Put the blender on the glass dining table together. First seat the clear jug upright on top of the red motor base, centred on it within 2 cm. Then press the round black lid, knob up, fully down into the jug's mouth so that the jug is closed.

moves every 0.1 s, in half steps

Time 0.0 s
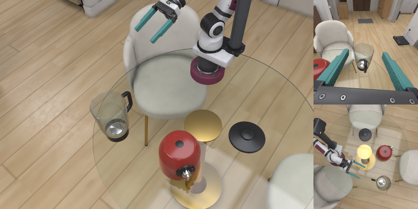C553 R481653443430540441437503577080

hold
R489500494502498499500
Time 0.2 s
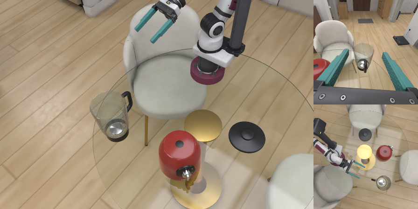C553 R481653443430541441436503577080

R471502484503496497500
R453514473506494493500
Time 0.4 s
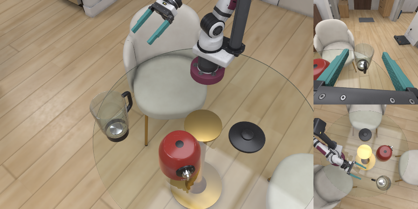C553 R479654442431542441436502576080

R437530462508494492500
R437548460509492491500
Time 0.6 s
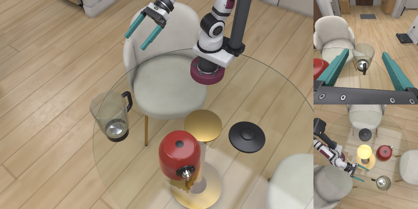C553 R472656438434546440434502575080

R446564467509490491500
R458576475508490494500
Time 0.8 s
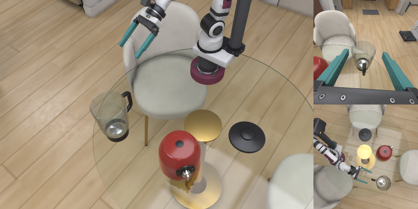C553 R465665434439551440431502572080

R470584481508492494500
R479588487510492493500
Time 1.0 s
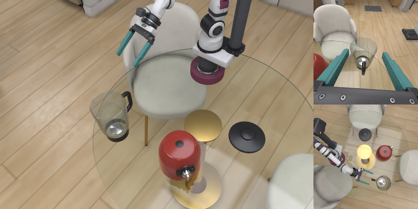C553 R463671432441553439429501570080

R485592491509492491500
R489594494509492491500
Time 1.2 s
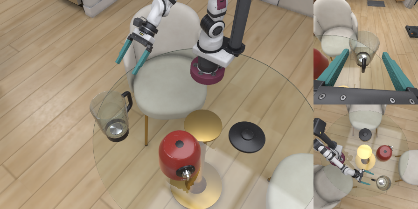C553 R461683431445558440427501568080

R491594495510492493500
R497582497510492493500
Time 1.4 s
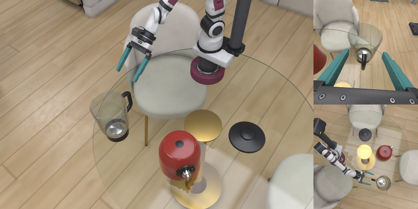C553 R460692430448561440425500566080

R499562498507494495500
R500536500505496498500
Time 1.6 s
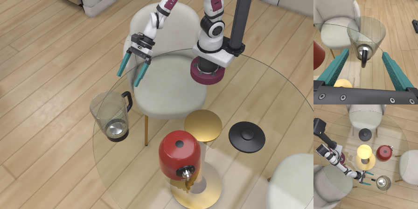C553 R460698430451563440423500564080

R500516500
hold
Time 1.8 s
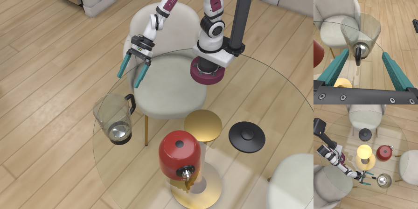C553 R460699430451564441423500564080

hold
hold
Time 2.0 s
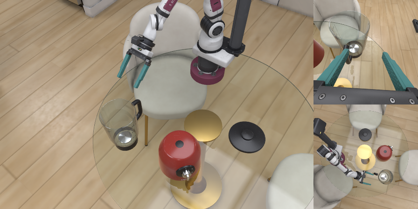C553 R460699430451564441423500564080

R504500498
R514500487
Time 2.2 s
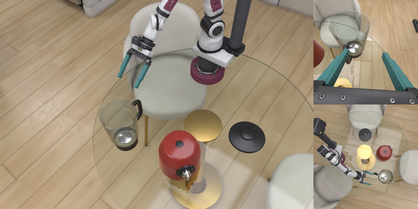C553 R461699430451564441423500564080

R526500475499502498500
R535500465
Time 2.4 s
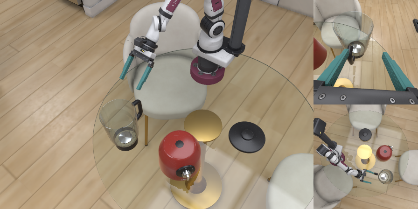C553 R464699427451564441424500565080

R537500460497502499500
R534506463498502501500
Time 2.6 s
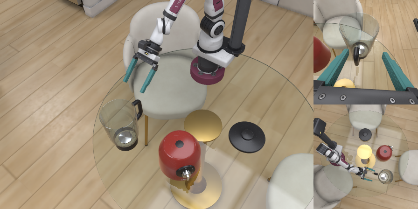C553 R468699423450564441424500565080

R528516470
R519536479499502498500
